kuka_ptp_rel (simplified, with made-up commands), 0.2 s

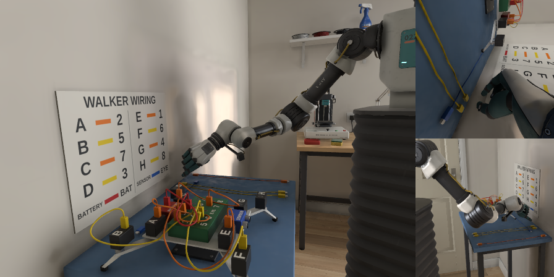R joints 3 39 80 18 -28 -37, 498 -577 59, 34 -67 -66, 89 45 0, 5, tips 16 32 125, 16 62 125, 6 43 74, -10 40 66, -21 39 59. Torso joints 399. Base. Camera 1025 111 324, -67 -72 -16, -73 69 -4

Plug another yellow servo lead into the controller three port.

PTP_REL {A1 1.10, A2 -1.17, A3 -2.55, A4 2.11, A5 1.21, A6 -2.62}
GRIP(4.6)
